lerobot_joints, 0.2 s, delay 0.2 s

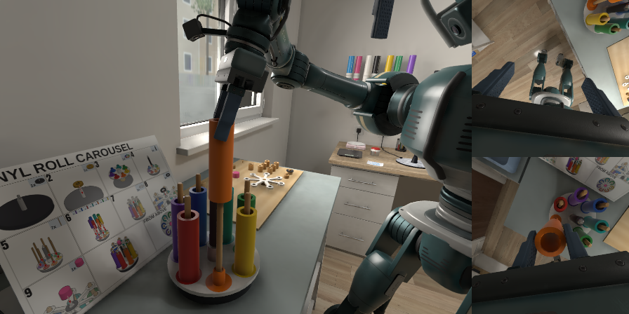R joints 105 11 -82 62 -96 97 -124, 594 -50 350, 29 -2 -96, -8 -100 -1, 42. L joints 153 21 -121 80 -34 100 -133, 401 115 503, 0 0 -100, 0 -100 0, 110. Torso joints 427. Base. Camera 699 343 426, -31 -91 -29, -95 32 4
{"right_j1.pos": 104.7, "right_j2.pos": 10.7, "right_j3.pos": -81.9, "right_j4.pos": 62.5, "right_j5.pos": -96.4, "right_j6.pos": 96.6, "right_j7.pos": -124.0, "right_grip.pos": 38, "left_j1.pos": 152.9, "left_j2.pos": 20.6, "left_j3.pos": -121.5, "left_j4.pos": 79.8, "left_j5.pos": -34.1, "left_j6.pos": 100.2, "left_j7.pos": -132.6, "left_grip.pos": 100, "t1.pos": 427.3, "forward.pos": 0.0, "left.pos": 0.0, "turn_left.pos": 0.0}

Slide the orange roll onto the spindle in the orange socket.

{"right_j1.pos": 99.7, "right_j2.pos": 13.0, "right_j3.pos": -84.0, "right_j4.pos": 67.8, "right_j5.pos": -98.9, "right_j6.pos": 92.2, "right_j7.pos": -121.0, "right_grip.pos": 34, "left_j1.pos": 152.9, "left_j2.pos": 20.5, "left_j3.pos": -121.5, "left_j4.pos": 79.7, "left_j5.pos": -34.1, "left_j6.pos": 100.2, "left_j7.pos": -132.6, "left_grip.pos": 100, "t1.pos": 427.2, "forward.pos": -0.1, "left.pos": 0.1, "turn_left.pos": 0.0}
